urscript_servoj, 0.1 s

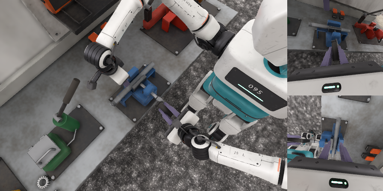R joints -23 136 17 88 -46 91 11, 403 -412 243, -19 0 -98, 0 -100 0, 36. L joints 121 0 -125 90 9 33 -56, 362 -211 180, -26 -73 -63, -92 -1 39, 24. Torso joints 390. Camera 570 -111 944, -23 -25 -94, -67 74 -3
servoj([-0.4005, 2.3677, 0.2920, 1.5404, -0.7963, 1.5915, 0.1893]) # right
rq_move(183) # right
servoj([2.1054, -0.0048, -2.1843, 1.5688, 0.1602, 0.5782, -0.9806]) # left
rq_move(207) # left
set_torso([0.390])

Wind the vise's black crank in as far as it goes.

servoj([-0.3988, 2.3669, 0.2915, 1.5395, -0.7969, 1.5927, 0.1881]) # right
servoj([2.1492, 0.0112, -2.1443, 1.7688, 0.1949, 0.4241, -0.9598]) # left
rq_move(216) # left
set_torso([0.389])
